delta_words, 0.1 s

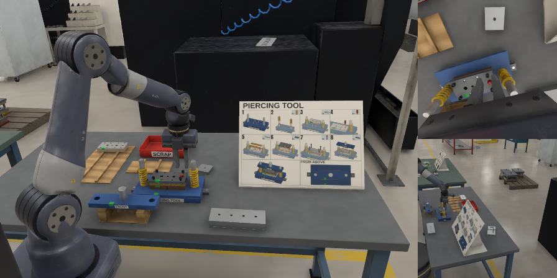R -114 548 956, 0 100 0, 99 0 -12, 20. Base. Camera 650, -2 43 90, 100 4 0

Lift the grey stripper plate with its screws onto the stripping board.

R left 4 down 7 near 30 tipaway 0 B500500500
